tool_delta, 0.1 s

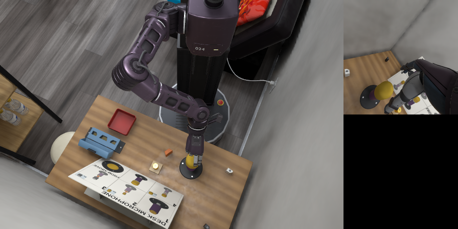R 82 1029 249, 0 100 1, -7 1 -100, 81, tips 13 -11 103, 20 89 104, 5 90 105, -9 34 56, -18 33 50. Base. Camera 2092, -1 93 36, 100 2 0

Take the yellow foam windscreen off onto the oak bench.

R492509530499500500500t500500500i500500500r500500500l500501501 B500500500
